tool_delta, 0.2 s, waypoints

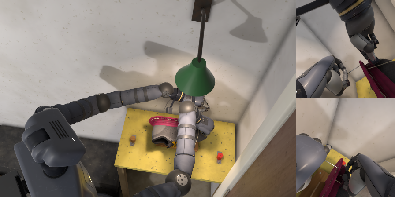R 264 1269 672, -9 99 11, 98 10 -17, 5, tips 17 33 107, 18 61 108, 6 44 74, -10 40 66, -22 39 60. L 284 1262 764, 54 84 -10, -83 55 14, 0, tips 17 -39 106, 20 -51 108, 6 -46 63, -11 -43 56, -22 -42 51. Base. Camera 1487, 1 83 55, 100 -1 0

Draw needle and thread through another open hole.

R500500500500500500501t500500501i500500500m500500500r500500500l500500499 L534501501500501502500t501489494i502512491m500501501r500500500l501501501 B500500500
